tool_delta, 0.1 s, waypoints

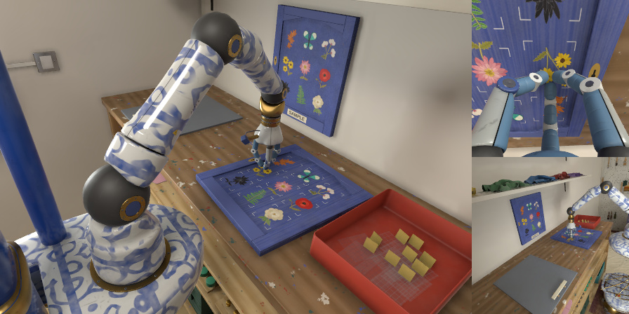R 115 549 838, -1 100 1, -4 -1 100, 7, tips 0 -12 147, 10 6 147, -10 6 147. Base. Camera 593, 2 53 85, 100 -3 0

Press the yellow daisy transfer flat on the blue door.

R521502501495515483501t500500500i500500500m500500501 B500500500
